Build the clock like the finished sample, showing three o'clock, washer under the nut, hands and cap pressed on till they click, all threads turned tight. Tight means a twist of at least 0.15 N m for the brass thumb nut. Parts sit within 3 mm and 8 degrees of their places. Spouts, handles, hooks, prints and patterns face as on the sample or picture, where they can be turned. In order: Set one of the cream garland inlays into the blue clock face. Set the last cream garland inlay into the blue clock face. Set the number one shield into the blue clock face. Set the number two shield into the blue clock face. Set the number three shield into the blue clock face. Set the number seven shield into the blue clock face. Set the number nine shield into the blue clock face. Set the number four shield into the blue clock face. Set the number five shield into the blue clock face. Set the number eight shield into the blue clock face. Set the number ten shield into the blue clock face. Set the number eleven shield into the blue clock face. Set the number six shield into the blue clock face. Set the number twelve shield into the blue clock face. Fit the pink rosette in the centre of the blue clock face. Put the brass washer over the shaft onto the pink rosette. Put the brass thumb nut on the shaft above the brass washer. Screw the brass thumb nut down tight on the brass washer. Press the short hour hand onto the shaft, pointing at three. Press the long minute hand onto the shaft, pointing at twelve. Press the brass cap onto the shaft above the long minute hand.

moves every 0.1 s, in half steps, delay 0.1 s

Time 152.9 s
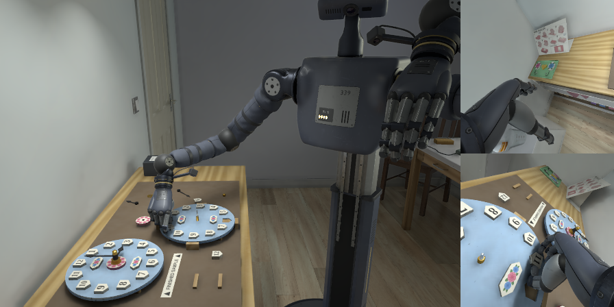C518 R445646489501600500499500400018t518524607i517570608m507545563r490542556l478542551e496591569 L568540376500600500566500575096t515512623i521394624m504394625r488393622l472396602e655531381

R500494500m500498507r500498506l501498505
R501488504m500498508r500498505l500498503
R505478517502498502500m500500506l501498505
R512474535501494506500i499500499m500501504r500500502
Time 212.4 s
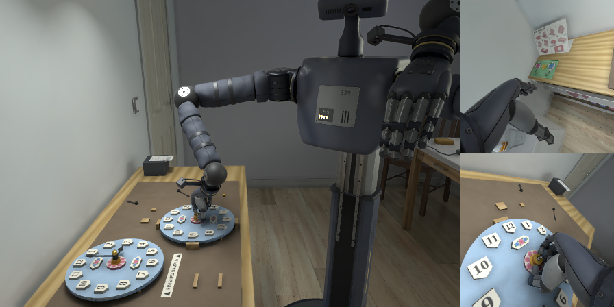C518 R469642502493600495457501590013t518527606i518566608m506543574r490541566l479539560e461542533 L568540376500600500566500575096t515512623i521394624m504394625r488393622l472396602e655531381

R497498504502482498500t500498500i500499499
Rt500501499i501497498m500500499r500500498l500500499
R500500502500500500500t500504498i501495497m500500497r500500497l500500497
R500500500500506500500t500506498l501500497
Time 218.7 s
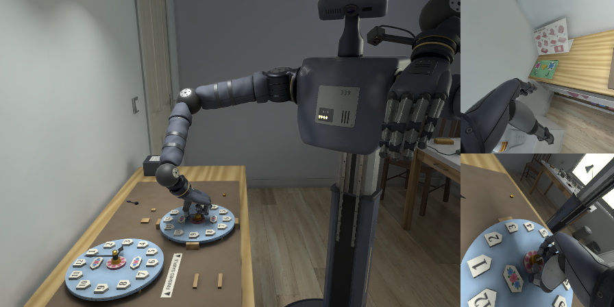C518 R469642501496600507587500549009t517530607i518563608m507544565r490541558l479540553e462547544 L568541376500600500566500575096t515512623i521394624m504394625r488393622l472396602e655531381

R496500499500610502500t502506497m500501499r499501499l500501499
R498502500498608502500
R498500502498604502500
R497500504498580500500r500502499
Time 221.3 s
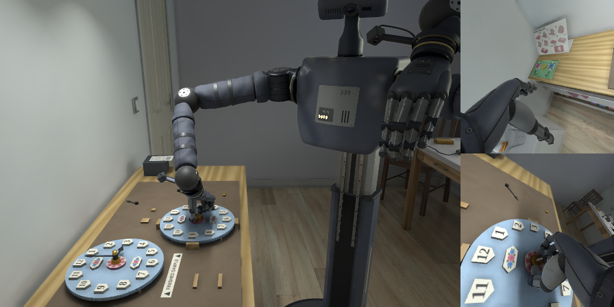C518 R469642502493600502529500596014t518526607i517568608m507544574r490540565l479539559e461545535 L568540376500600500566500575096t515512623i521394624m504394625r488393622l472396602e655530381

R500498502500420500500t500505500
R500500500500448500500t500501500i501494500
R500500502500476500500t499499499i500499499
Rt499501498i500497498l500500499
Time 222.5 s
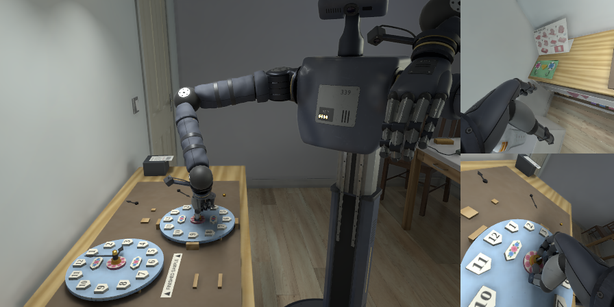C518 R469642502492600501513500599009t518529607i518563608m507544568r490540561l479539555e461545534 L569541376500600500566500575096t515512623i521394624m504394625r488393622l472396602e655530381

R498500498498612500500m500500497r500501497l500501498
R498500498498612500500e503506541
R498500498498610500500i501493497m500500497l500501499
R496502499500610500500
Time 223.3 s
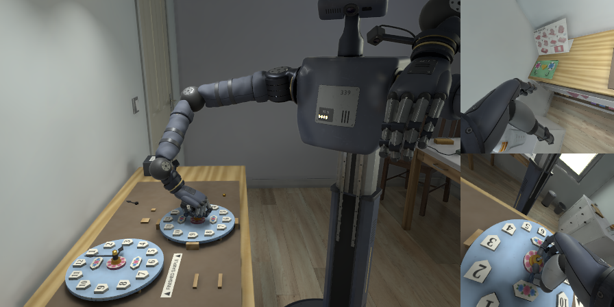C518 R468642501502600508597500478009t518530607i518563608m507545563r490542557l478541551e465546556 L568540376500600500566500575096t515512623i521394624m504394625r488393622l472396602e655530381

R498500502500580500500
R500500502498554500500
R500500500498526502500
hold
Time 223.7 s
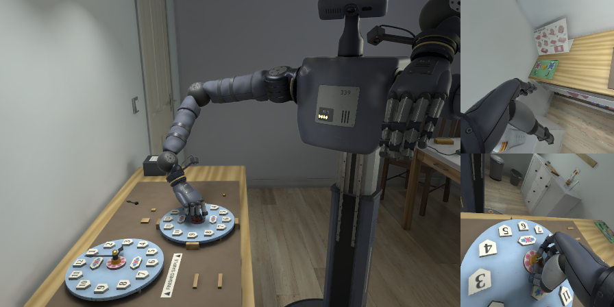C518 R468642501507600506568500426009t518530606i518563608m507545562r490542556l478542551e469544569 L569540376500600500566500575096t515512623i521394624m504394625r487393622l472396602e655531381

R500500500500500500500
hold
Rt501504498i501495497
Rt500501499i500498499
Rt500499500i500501500
R502498500t500497500i500502500
R502498500500498500500t500496500i500503500
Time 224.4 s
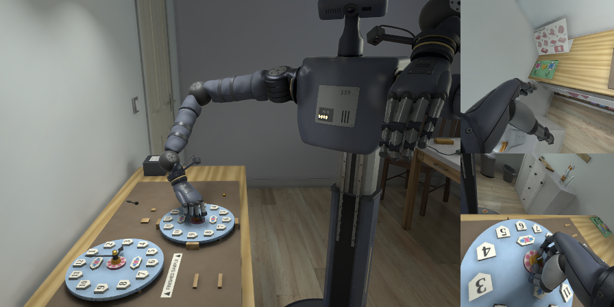C518 R468642501506600505565500424009t518530606i518564608m507545562r490542556l478542551e470544570 L568540376500600500566500575096t515512623i521394624m504394625r488393622l472396602e655530381

R500500500500482500500e492498485
R500500498500462500500t500499500i500503500m500500502r500499502l500499501
R501500496500432502500m500499506r500497503l501497503
R502502498500406502500i499501500m500498507r500499506l500499504e476516429
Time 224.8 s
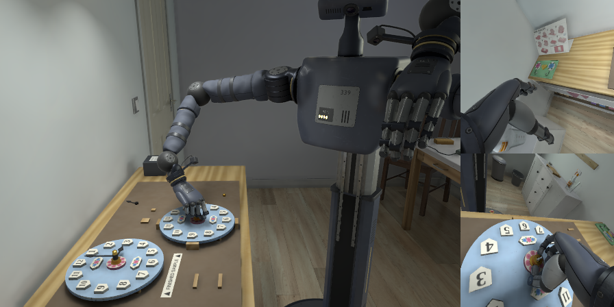C518 R468642501506600506575500434015t518526606i518567608m507545563r490542556l478542551e468544567 L569540376500600500566500575096t515512623i521394624m504394625r488393622l472396602e655530381

R502502498500394500500t499500500m500499507r500499504l501498504
R502500498502390500500m500500506r500500503l501499505
R504500501502388500500r500500502e485508420
R504498503502386500500r500500502l500501503
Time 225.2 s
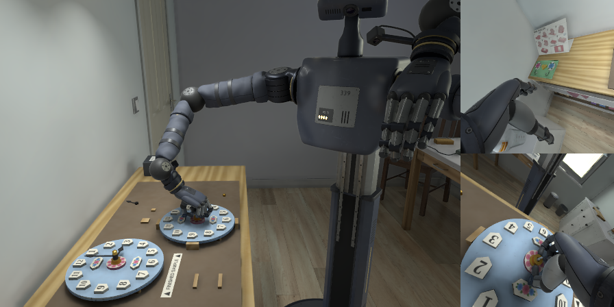C518 R468642501500600507600500502015t517526607i517568608m507543571r490540562l479539556e464547551 L568541376500600500566500575096t515512623i521394624m504394625r488393622l472396602e655531381

R504498503500386500500r500500502l500500502e492496440
R504500503500388500500m500500501r500500502
R501500504502388502500r500500502e496488455
R501500504502388502500r500500502
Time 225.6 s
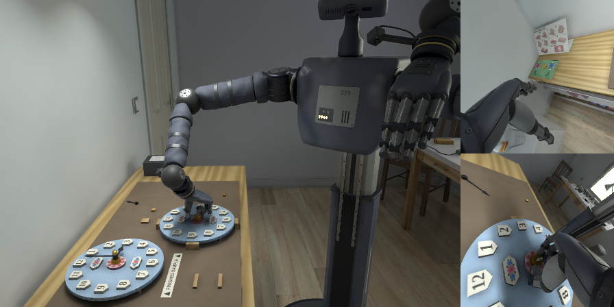C518 R468642501495600505573500569015t517526607i517568608m507544574r490540564l479539559e462547539 L568541376500600500566500575096t515512623i521394624m504394625r488393622l472396602e655531381

R502500502500390500500
R501500504500398500500t501504500i501495500
R501500504500422500500t501505500
R500500502500448500500i501494500
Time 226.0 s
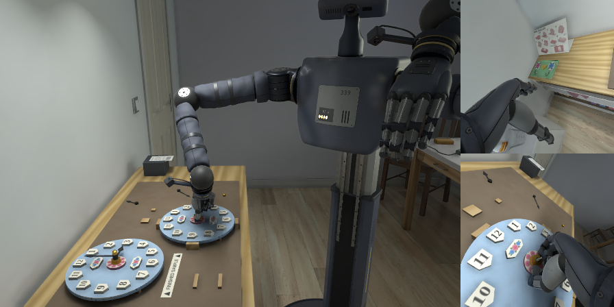C518 R468642502492600499498500600015t517526607i517568608m507544574r490540566l479539559e461544534 L568540376500600500566500575096t515512623i521394624m504394625r488393622l472396602e655531381

R500500502500474500500t500498500i501494500
Rt499500499i500498499
R500500500t499503498i500496497m500500498r500500498l500501499
R500500498500504502500t500506497m500500497r500500497l501500497
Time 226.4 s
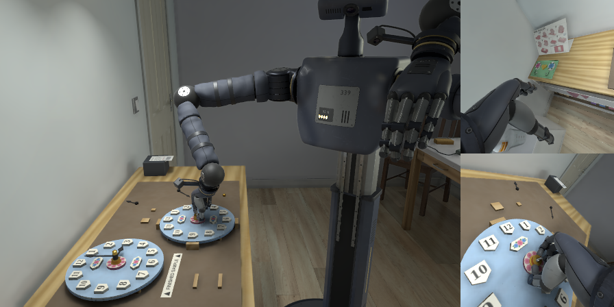C518 R468642502493600497465500594011t518527607i518562609m507544574r490540566l479539559e461544535 L568540376500600500566500575096t515512623i521394624m504394625r488393622l472396602e655531381

R500500500502516502500t500503498i501498498m500500497
R500500500500534500500m500500497r500500497l501500497e499498492
R500500498500564500500t500501499m500500497r500500497
R500500498500590500500m500500497l500500498
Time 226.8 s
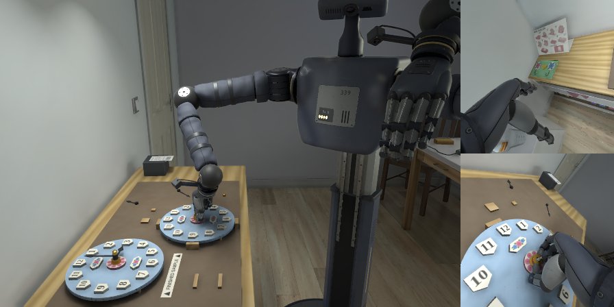C518 R468642502492600498478500597009t518529606i518563608m507544571r490540563l479539556e461544534 L569541376500600500566500575096t515512623i521394624m504394625r488393622l472396602e655531381

R500500498500602500500t500502499i500496498m500500497r500500497l500500498
R498498498498604500500t500503499i500495498m500500497l500501498
R498498498498606498500m500500497r500501497l500501498e503506533
R498500498500606498500t500504499i501494498m500500497l500501498
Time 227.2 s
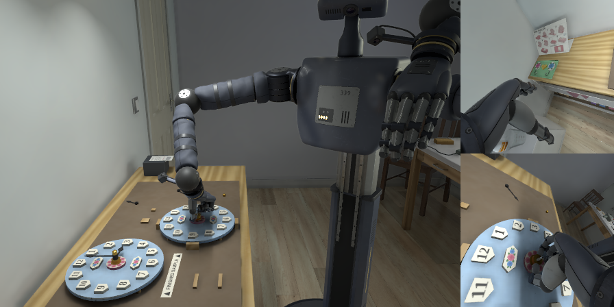C518 R469642502492600504547500588009t517529606i518563607m507544567r490540559l479539554e461547537 L568540376500600500566500575096t515512623i521394624m504394625r488393622l472396602e655531381

R498500498500606500500t501504498
R498500500500606500500t501505498i501492497m500501498r500501499l500501499e506496558
R496500499498606500500l500501499
R496500499498606500500
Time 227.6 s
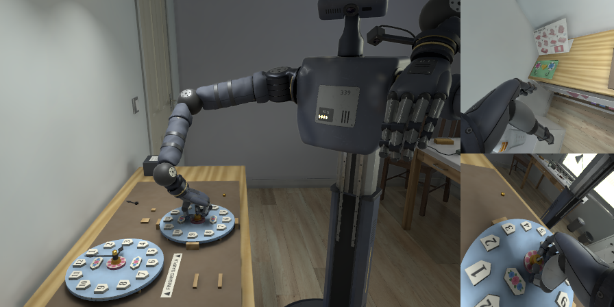C518 R468642501498600508596500528009t517530606i518563608m507544564r490541557l479541552e463547546 L568541376500600500566500575096t515512623i521394624m504394625r488393622l472396602e655531381

R498500502500606502500r499501499l500501499
R498500502500606502500e523480581
R498500502498604500500
R498500502498598500500
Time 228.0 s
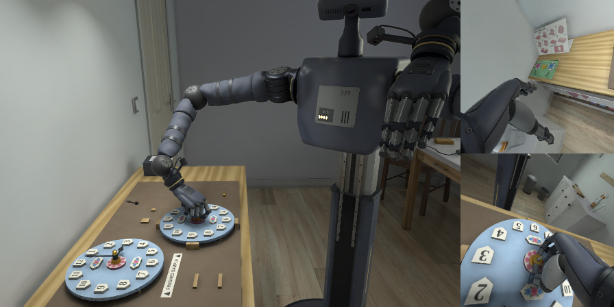C518 R468642501504600508587501451009t518530607i518563608m507545563r490542556l478542551e466545562 L568540376500600500566500575096t515512623i521394624m504394625r488393622l472396602e655531381

R498500502498574502500
R500500502498548502500
R500500500500524500500
R500500500
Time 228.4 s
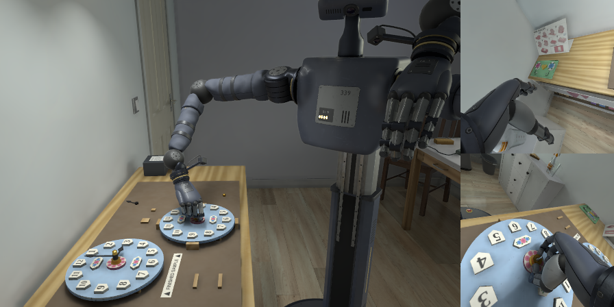C518 R467642501507600504550500413009t518530607i518563608m507545563r490542556l478542551e471542574 L569540376500600500566500575096t515512623i521394624m504394625r488393622l472396602e655531381

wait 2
R500498500t500504498i501494498r500501500
Rt500501499i500498499
Rt500499500i500501500r500499500
R500498500500498500500t500497500i500502500r500499500
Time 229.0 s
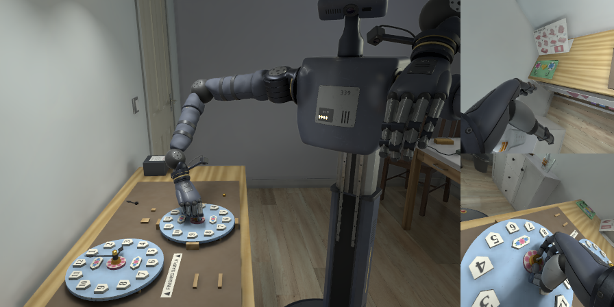C518 R467642501507600504544500410009t518530607i518563608m507545563r490543556l478542551e472542574 L568540376500600500566500575096t515512623i521394624m504394625r488393622l472396602e655531381

R500498500500484500500t500496501i500503500
R502500500500464500500t500497500
R502502498500436500500t500499500e481512458
R503504496500412500500i500501499m500499504r500498502l500499501
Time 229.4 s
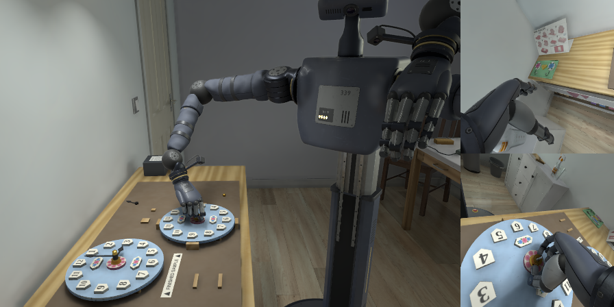C518 R468642502506600505560500420015t518526607i517567608m507545563r490542556l478542551e471543572 L569540376500600500566500575096t515512623i521394624m504394625r488393622l472396602e655531381

R503502496500398500500m500499507r500499506l501498505e472516424
R504500499500394500500m500498507r500499506l500498504
R504498501502394500500t499500500m500500506l501498506
R504500501502394500500m500500504r500500502e483506422
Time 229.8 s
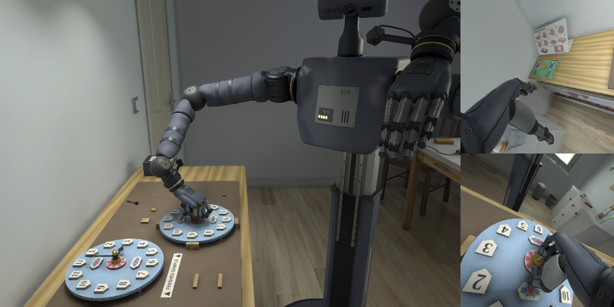C518 R468643501502600507598500482014t518526607i518567608m507543570r490540562l478540555e465546558 L568540376500600500566500575096t515512623i521394624m504394625r488393622l472396602e655530381

R504500503502392500500r500500502l501500504
R502500502500392502500m499500502r500500502l500500502
R502500502500392502500r500500502e493496446
R504500503502392500500r500500502
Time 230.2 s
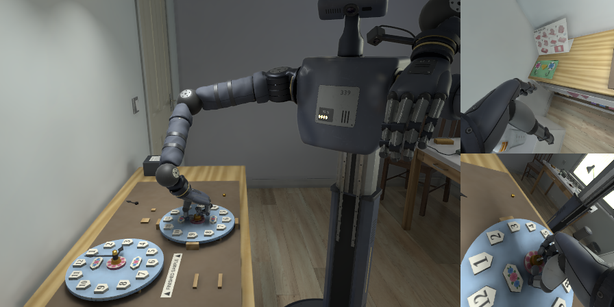C518 R468643502496600506587500550014t517526607i518567608m506543573r490540564l479539559e462548543 L568541376500600500566500575096t515512623i521394624m504394625r488393622l472396602e655531381

R503498505502394500500
R501500504500394500500e498490475
R499500504500396500500
R499500504500402502500t500505499i500496500
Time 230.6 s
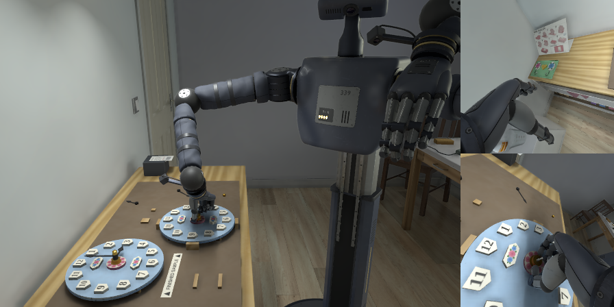C518 R468642502493600502525500597014t517526607i518567608m506543574r490540566l478539559e461546536 L568540376500600500566500575096t515512623i521394624m504394625r488393622l472396602e655531381

R502500502500426502500i500495500e497486491
R502500502500452500500t500500499
R500500502500476500500t500499500i501495500
Rt499500499i500499499
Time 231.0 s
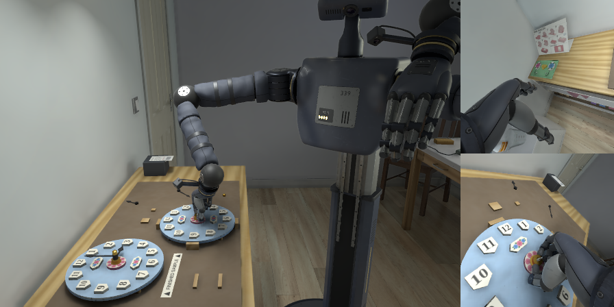C518 R468642502493600497468500595010t518528607i518564608m506543574r490540566l478539559e461543534 L569541376500600500566500575096t515512623i521394624m504394625r488393622l472396602e655531381

Rt500503499i501497499m500500499r500500499l501500499
R500500500500504500500t500506498i500496498m501500497r500500497l501500497
R500500498502518500500t500506498i501495498
R500498500500536500500t500507498i501494498m500500497r500500497
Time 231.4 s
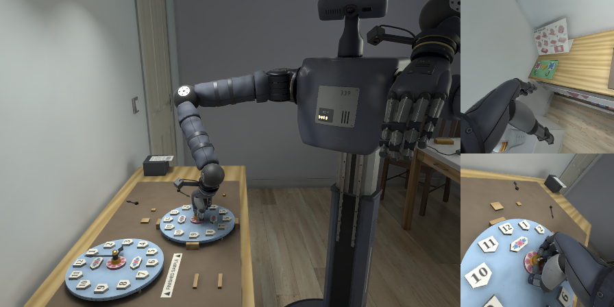C518 R468643502493600497466500594009t518528606i518562608m506543573r490540565l479539558e461543534 L568540376500600500566500575096t515512623i521394624m504394625r488393622l472396602e655531381

R500500500500564500500m500500497r500500497l501501497
R500500498500588500500i501493497m500500497
R500500498500602500500m500500497r500500497
R500500498500606500500m500500497r500501497l500500498
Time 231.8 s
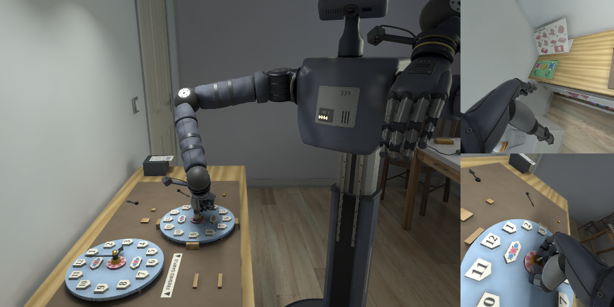C518 R469642502492600501509500600009t517529607i518563608m506543569r490540561l479540555e461545534 L569540376500600500566500575096t515512623i521394624m504394625r487393622l472396602e655531381

R498500498500606500500e503506531
R498500498498606500500m500500497r500501497l500500498
R498500498498606500500
R496500497500606500500e507498554
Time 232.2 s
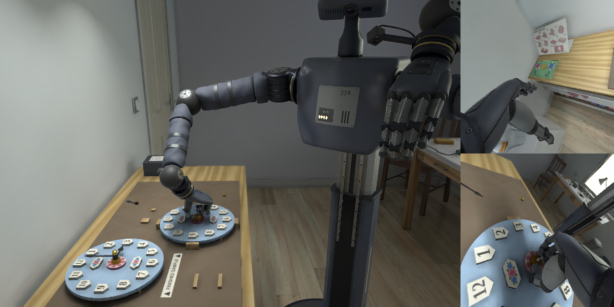C518 R469642502496600507584500555008t517529607i518563608m506543565r490541558l479540552e462548541 L568540376500600500566500575096t515512623i521394624m504394625r488393622l472396602e655531381

R496502499500606500500m500501498r499501499l500501499
R496502499498606502500
R498500502498606502500e517486578
R496500501500606500500t501505497i501493497m500501500r500502499l500501500
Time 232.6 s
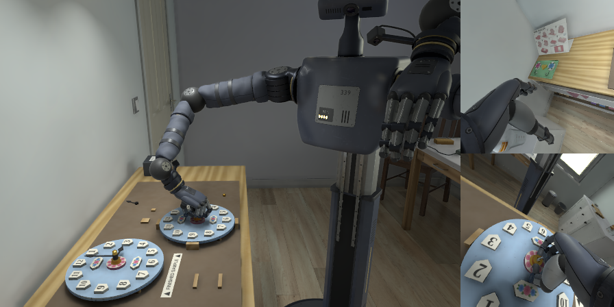C518 R468643501502600508598500479009t517530607i518563608m506544563r490542556l479541551e464547554 L568541376500600500566500575096t515512623i521394624m504394625r488393622l472396602e655530381

R496500501500604500500
R497500504498598502500
R497500504498576502500
R498500502500548502500
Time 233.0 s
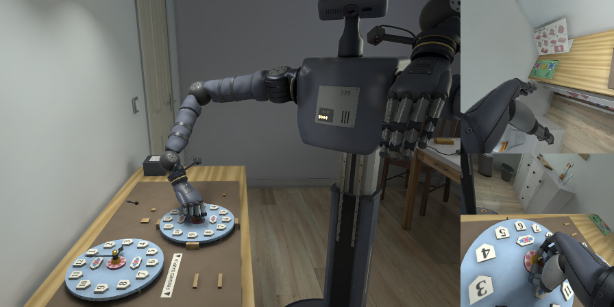C518 R468643501507600505557500418009t518530606i518563608m506545563r490543556l478542551e470544570 L569540376500600500566500575096t515512623i521394624m504394625r488393622l472396602e655531381

R500500500500524500500
hold
hold
hold
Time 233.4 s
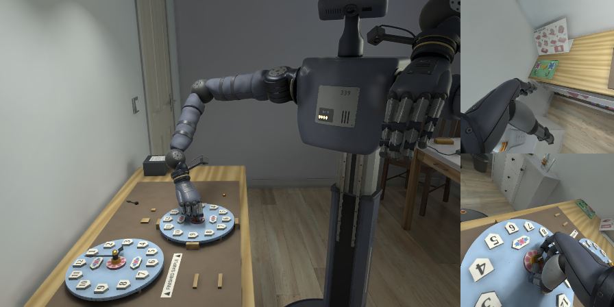C518 R468643502508600504543500410009t518530606i518563608m506545563r490543556l478542551e472542574 L569540376500600500566500575096t515512623i521394624m504394625r488393622l472396602e655531381

Rt500504498i501495497
R500498500t500501499i500498499
Rt500499500i500501500
R500498500500496502500t500497500i500502500
R500500498500482502500t500496501i500503500
R500500498500462500500i500503500
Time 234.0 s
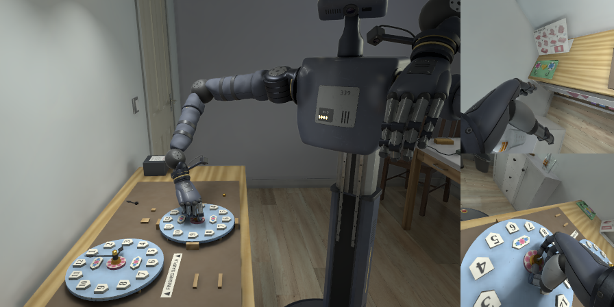C518 R467642502507600504545500411011t518529607i517565608m506545563r490543556l478542551e472542574 L568540376500600500566500575096t515512623i521394624m504394625r488393622l472396602e655531381

R502502498500432500500t500499500m500500502r500499501l500499501e478514452
R504502499500406500500t499500499m500499505r500499502
R502502498500394500500i500500499m500500506r500498506l501498505e471520420
R504502501502390500500m500500506r500499504l501499504
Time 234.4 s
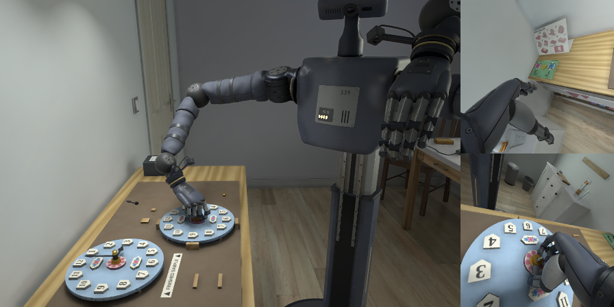C518 R468643501504600506580500441015t518526607i517568609m506545565r490542557l478541552e468545565 L568540376500600500566500575096t515512623i521394624m504394625r488393622l472396602e655531381

R504498501502388500500m500500506r500499506l501498504e478510415
R504498501502386500500m500499505r500499505l500500504
R502500502502386500500r500498503l500500504
R504502503502388500500r500500502l500500502e492498440
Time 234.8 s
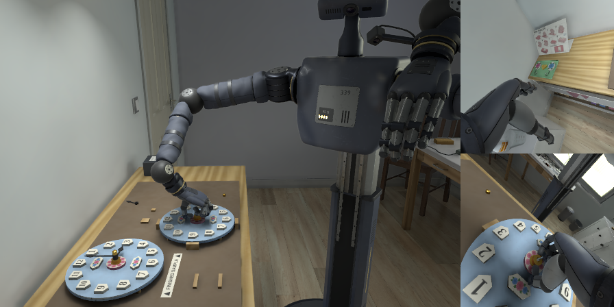C518 R468643501498600507596500529014t517526606i517567608m506544573r490540564l478539558e463547549 L568540376500600500566500575096t515512623i521394624m504394625r488393622l472396602e655530381

R504500503500388500500r500500501l501500501
R504500503500388500500
R501500504502390502500e497490469
R501500504502396502500t500504500i500496500
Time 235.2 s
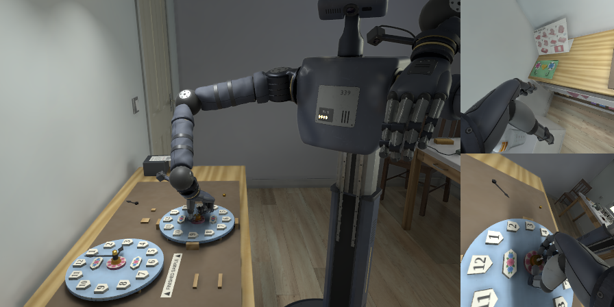C518 R468643502493600503543500590014t517526606i517567608m506543574r490540566l479539559e462547538 L568541376500600500566500575096t515512623i521394624m504394625r487393622l472396602e655531381

R502498502500420500500t500505500i500495500
R502500502500448500500t500501500
R500500502500474500500t500498500i501495500
Rt499500499i500499499
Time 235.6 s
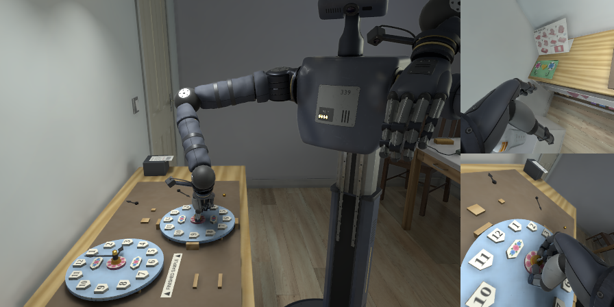C518 R468643502492600499494500600010t518528607i518564608m506543574r490540566l479539559e461546535 L568541376500600500566500575096t515512623i521394624m504394625r488393622l472396602e655530381

Rt500504499i501498499m500500499r500500499l500500499
R502500500500504500500t500507498i501496498m500500497r500500497l500500497
R502500500500516500500i501495498
R500500500500532500500t500507498i501494498m500500497r500500497e499498494
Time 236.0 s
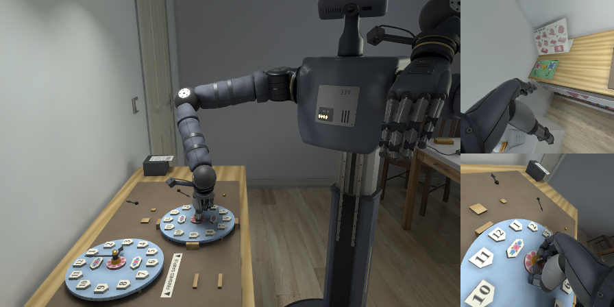C518 R468643502492600499492500600009t518529606i518562607m506544572r490540564l479539558e461546535 L568540376500600500566500575096t515512623i521394624m504394625r488393622l472396602e655530381

R500500500500560500500m500500497r500500497l501501498
R500500498500584500500m500500497l501501498
R500502498500598500500t501506497m500500497r500500497l501501498
R498502498500602500500m500500497r500500497l500500498
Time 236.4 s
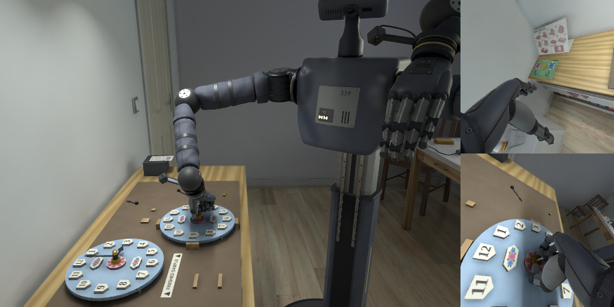C518 R469642502493600503540500591009t517529607i518563608m506544569r490540561l479540555e461546536 L569540376500600500566500575096t515512623i521394624m504394625r487393622l472396602e655531381

R498502498500602500500e504504537
R496502497500602500500m500500497r500501498l500500498
R496502499500604500500
R496502499498604502500e509494564
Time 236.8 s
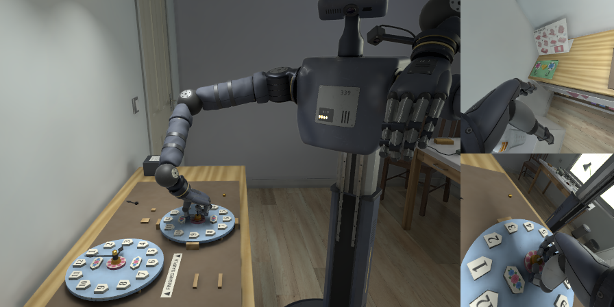C518 R468643502497600508593499538009t518530606i518563608m506544565r490540558l479540553e462548543 L568540376500600500566500575096t515512623i521394624m504394625r487393622l472396602e655531381

R496502499498602502500m500501498r499501499l500501499
R496502501498602500500
R496502501500600500500
R496502501500594502500r500501499l500501499
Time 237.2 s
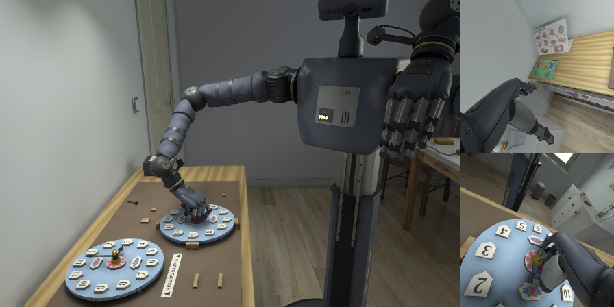C518 R468643501504600508593500462009t518530606i518563608m506545563r490541557l478541552e465547558 L569540376500600500566500575096t515512623i521394624m504394625r488393622l472396602e655531381

R498500502498572502500e518478552
R498500502498546500500
R498500502500522500500
hold
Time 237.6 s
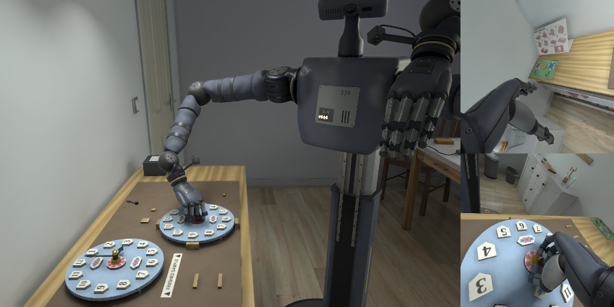C518 R468643501506600505567500426009t518530606i518563608m506545563r490542556l478542551e469543569 L569540376500600500566500575096t515512623i521394624m504394625r488393622l472396602e655531381

R500502500
hold
Rt500504498i500494497r500501500
R500500500t500501499i500498499
Rt500499500i500501500r500499500
